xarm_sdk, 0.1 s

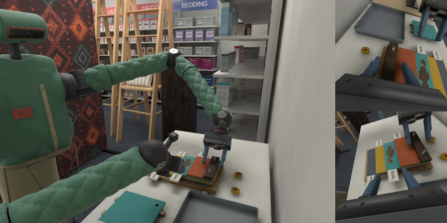R 691 250 96, -22 73 -64, 96 28 0, 60. L 769 405 74, 22 -76 -61, -96 -28 0, 59. Camera 1125 -296 530, -61 73 -30, 77 64 -1
right.set_servo_cartesian([691.1, 250.1, 95.6, -179.6, -50.0, 106.2])
right.set_gripper_position(462)
left.set_servo_cartesian([768.9, 405.0, 74.4, 179.7, -52.1, -73.5])
left.set_gripper_position(458)

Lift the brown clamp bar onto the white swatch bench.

right.set_servo_cartesian([690.6, 250.6, 95.9, -179.6, -50.0, 106.3])
left.set_servo_cartesian([769.1, 403.4, 67.1, 179.8, -52.1, -73.5])
